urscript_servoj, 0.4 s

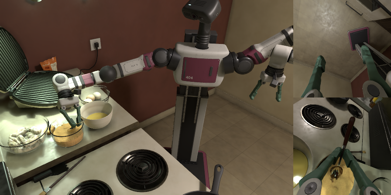R joints 33 70 24 -73 90 -106, 486 -536 156, 61 51 -61, 74 -63 21, 6. L joints 6 130 126 -53 72 -150, 271 287 234, 0 0 -100, 0 -100 0, 100. Torso joints 735. Camera 1183 -135 775, -83 -11 -54, -14 99 1
servoj([0.5790, 1.2250, 0.4198, -1.2716, 1.5634, -1.8536]) # right
rq_move(240) # right
servoj([0.0967, 2.2741, 2.1966, -0.9201, 1.2628, -2.6263]) # left
rq_move(0) # left
set_torso([0.735])

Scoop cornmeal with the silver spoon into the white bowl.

servoj([0.5504, 1.2227, 0.4064, -1.3153, 1.4839, -1.7620]) # right
rq_move(255) # right
servoj([0.0936, 2.2774, 2.1959, -0.9188, 1.2598, -2.6285]) # left
